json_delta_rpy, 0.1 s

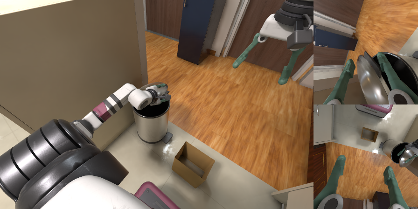R 527 27 393, 0 0 -100, 0 100 0, 100. L 541 346 106, 87 4 -48, -36 -61 -70, 60. Camera 111 49 609, 51 41 -75, 63 -78 0

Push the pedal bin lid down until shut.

{"left": {"position": {"x": 0.9, "y": -8.0, "z": -17.5}, "rotation": {"roll": 2.1, "pitch": 0.6, "yaw": -2.1}}}
